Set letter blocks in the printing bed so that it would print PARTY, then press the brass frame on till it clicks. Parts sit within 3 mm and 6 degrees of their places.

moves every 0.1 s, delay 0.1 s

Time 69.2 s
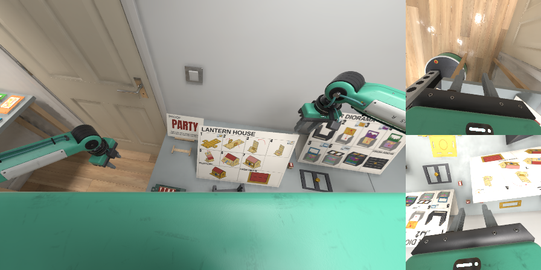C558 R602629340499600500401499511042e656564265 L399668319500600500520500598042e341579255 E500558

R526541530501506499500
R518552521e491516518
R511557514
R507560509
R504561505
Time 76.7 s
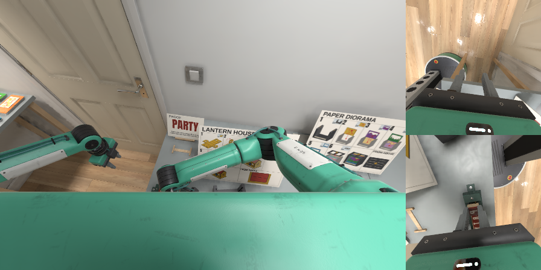C558 R470685290500600501483501402021e558615314 L400668319500600500520500598042e342579254 E500558

hold
hold
hold
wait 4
R500499500
R498498500
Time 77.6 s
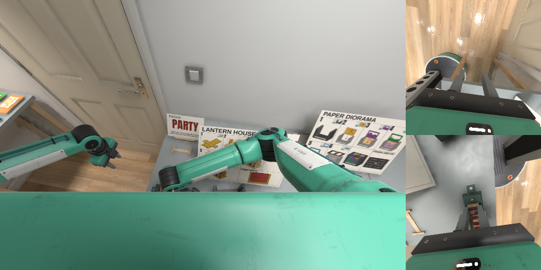C558 R470687291500600501483501402021e559616314 L400668319500600500520500598042e342579254 E500558

R497499500
R499502500
R500505499
R500505499500500500500
R500505499
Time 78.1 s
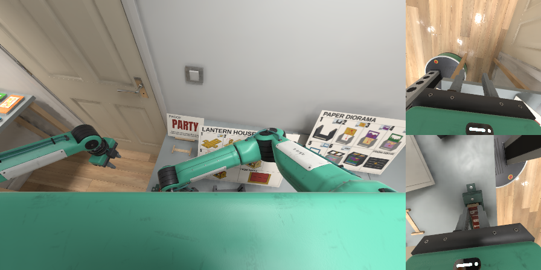C558 R469688291500600501482501402021e558616314 L400668319500600500520500598042e342579254 E500558

R500505499
R500506499
R501505499
R501505498
R501506499
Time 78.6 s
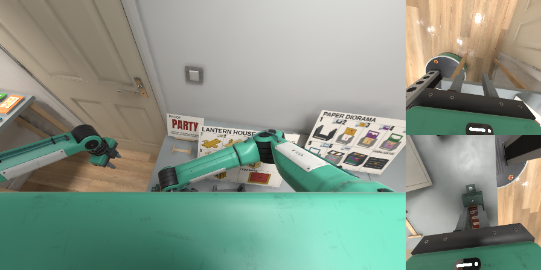C558 R469691291500600501482501402021e557617313 L400668319500600500520500598042e342579254 E500558

R500507500
R500504500
R501499499
hold
hold
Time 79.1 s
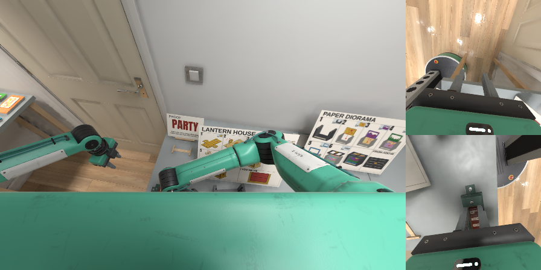C558 R469692291500600501482501402021e557618312 L400668319500600500520500598042e342579254 E500558

hold
hold
hold
R500499500500500500515
hold
hold
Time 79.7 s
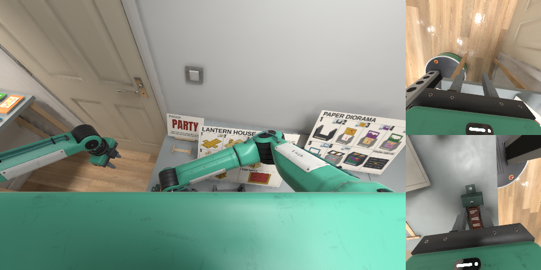C558 R469692291500600501482501402036e557618312 L400668319500600500520500598042e342579254 E500558

hold
R501494499500500500534
R502482499
R502467500
R503453502
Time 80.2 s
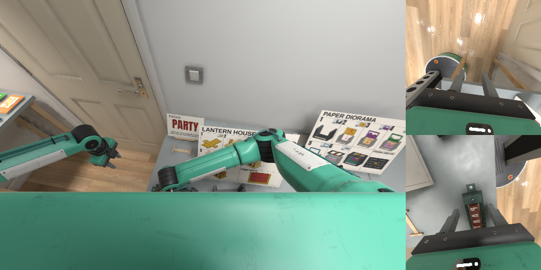C558 R469687291500600501482501402070e558616313 L400668319500600500520500598042e342579254 E500558

R505444506
R508441510
R511441514
R515444520
R519448527
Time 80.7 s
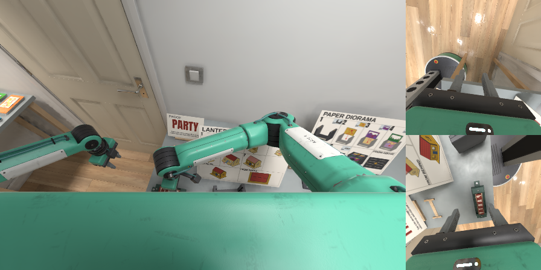C558 R473657296500600501483501402070e561605322 L400668319500600500520500598042e342579254 E500558

R523453534
R527459539
R530467543
R532473546500499499500
R532476547500498499500
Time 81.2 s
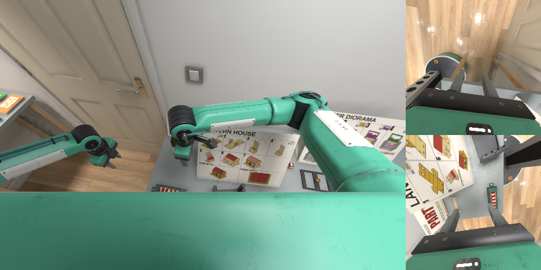C558 R486636317500600501483501402070e576589329 L400668319500600500520500598042e342579254 E500558

R533478548
R533481549500499500500
R535485550500499500500
R536489549500499500500
R536495549
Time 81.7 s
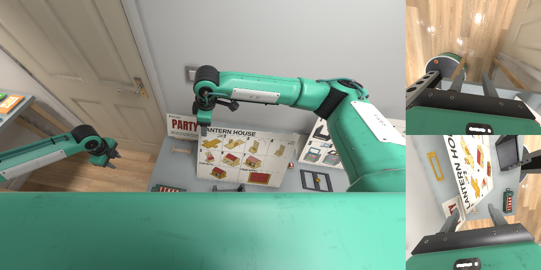C558 R503626343500600500485500401070e593578328 L400668319500600500520500598042e342579254 E500558

R537505548
R537517543
R536530536
R534540530
R531547524
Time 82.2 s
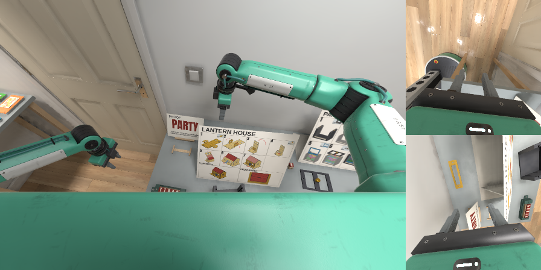C558 R522634367500600500486500401070e604576324 L400668319500600500520500598042e341579254 E500558

R528551520
R527554516
R526556514
R524556513
R522556512
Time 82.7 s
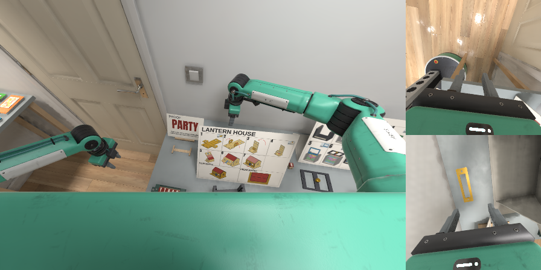C558 R537662377500600500485500401070e607586319 L400668319500600500520500598042e341578254 E500558

R519555510
R514549507
R509538503
R504525501
R501511499
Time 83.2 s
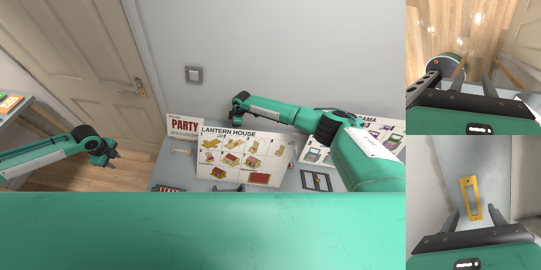C558 R545687382500600500485500401070e602597316 L400668319500600500520500598042e341578254 E500558

hold
hold
hold
R501499499500499500500
R500499499e497489508
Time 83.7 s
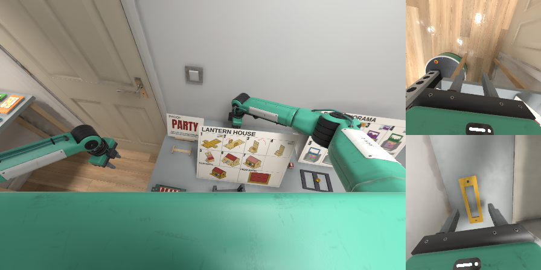C558 R545689382500600500486500401070e601598316 L400668319500600500520500598042e341578254 E500558

R500499499e496480513
Re495478514
R501499499e494478513
Re493480512
Re493482510
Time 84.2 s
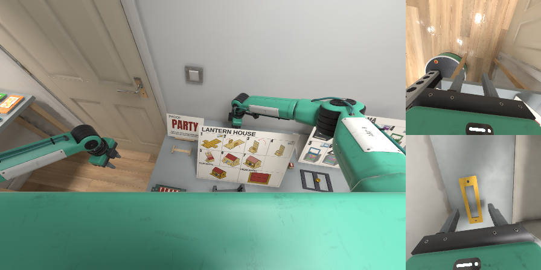C558 R545689382500600500486500401070e600589321 L400668319500600500520500598042e341579254 E500558

R501499499
hold
hold
R501501499500500500496
R501511499
R501522500500501500500
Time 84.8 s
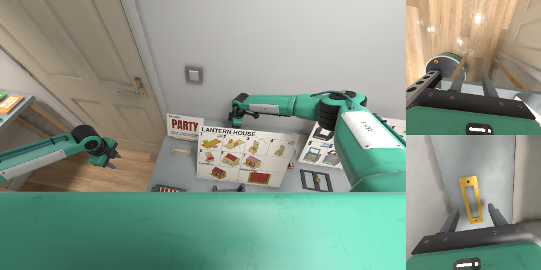C558 R545689382500600500486500401066e598585324 L400668319500600500520500598042e341578254 E500558

R501524500
R500519500
R501510500
hold
R501499499500500501500
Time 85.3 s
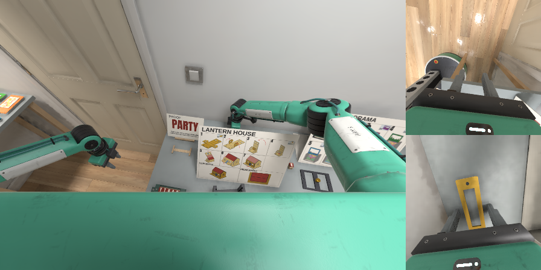C558 R545699382500600500485500401066e594591323 L400668319500600500520500598042e341578254 E500558

R501499499500500501470
R501499499500500500500
hold
hold
hold
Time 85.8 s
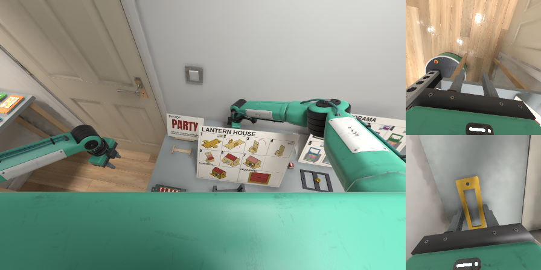C558 R545699382500600500485500401045e594591323 L400668319500600500520500598042e341578254 E500558

hold
R499488498
R497474496
R492460492
R487452488
R484446486e512466506
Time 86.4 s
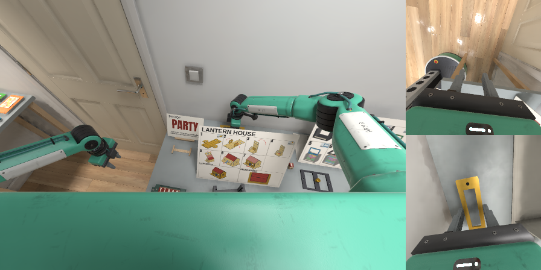C558 R542688380500600500485500401045e598585323 L400668319500600500520500598042e341578254 E500558

R483444486
R482443486
R482444485
R481444484
R480445483500501500500
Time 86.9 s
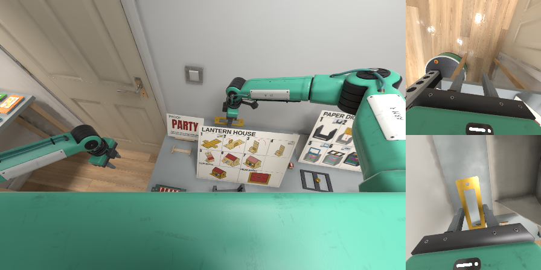C558 R532658373500600500486500401045e604568326 L400668319500600500520500598042e341578254 E500558

R478447480
R475450476
R471455472e490477506
R468461468500501500500e485478508
R464471463
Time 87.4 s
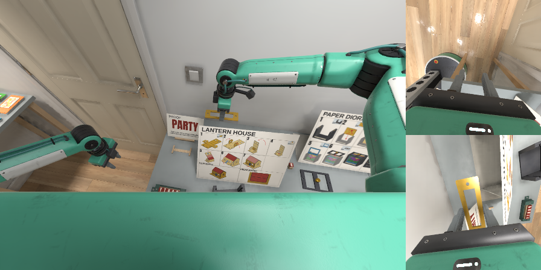C558 R519633361500600501485501401045e603555328 L400668319500600500520500598042e341579254 E500558

R462481459
R461491457
R461500455
R462508455500501500500
R463513455
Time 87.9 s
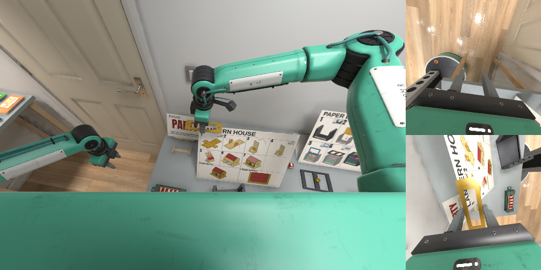C558 R498627339500600501484501401045e590551333 L400668319500600500520500598042e342578254 E500558

R464518456
R466521457500500501500e458517505
R467525458e457519503
R469529460501501501500e458522501
R471535462
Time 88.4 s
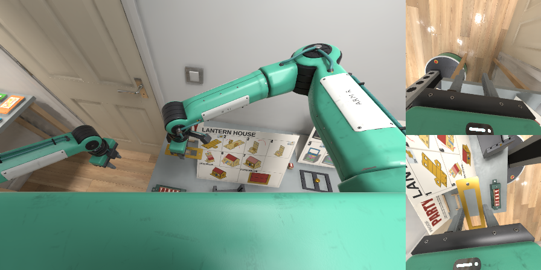C558 R478640317500600501483501402045e568559336 L400669319500600500520500598042e342579254 E500558

R473537464
R476541466
R478544469
R481547472
R484549476
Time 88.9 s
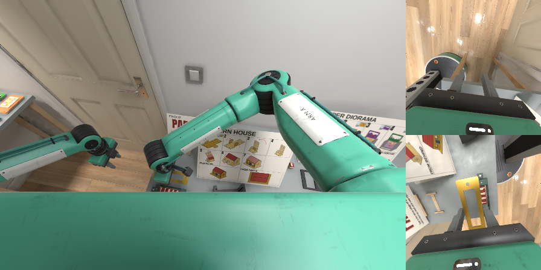C558 R464661300500600502482502402045e547575333 L400668319500600500520500598042e342579254 E500558

R487550482500501501500
R491549487
R496540493e494531484
R500528497e502529486
R502514499e503519491
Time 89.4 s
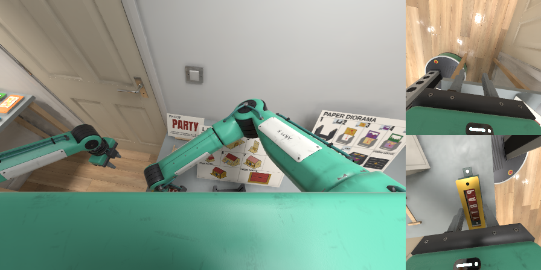C558 R459687293500600502481502402045e538594324 L400668319500600500520500598042e342579254 E500558

hold
hold
hold
R500499499
R500500499
R500501499499500500500
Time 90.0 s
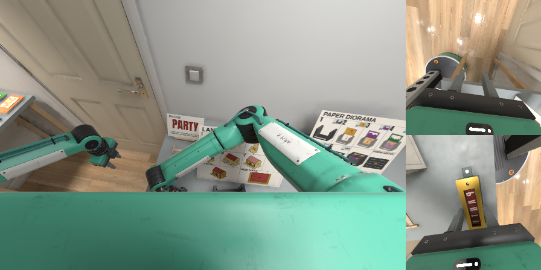C558 R459689293500600502481502402045e539598322 L400668319500600500520500598042e342579254 E500558

R501503499
R501504499
R501504499
R501504499
R501504499
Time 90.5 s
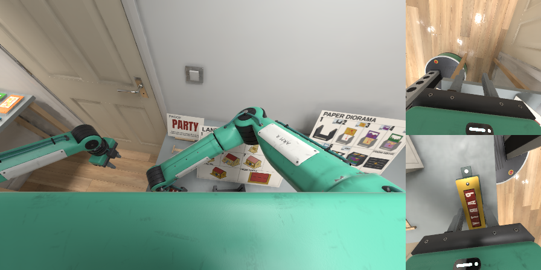C558 R459691293500600501481501402045e539600322 L400668319500600500520500598042e342579254 E500558

R501499499
hold
hold
hold
hold
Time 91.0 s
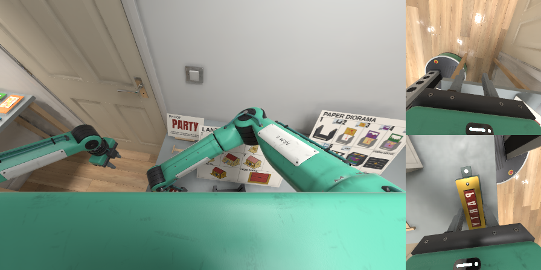C558 R459692293500600501481501402045e539600322 L400668319500600500520500598042e342579254 E500558

hold
R501499499500500500515
hold
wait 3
R501497499
R501493499500499500500
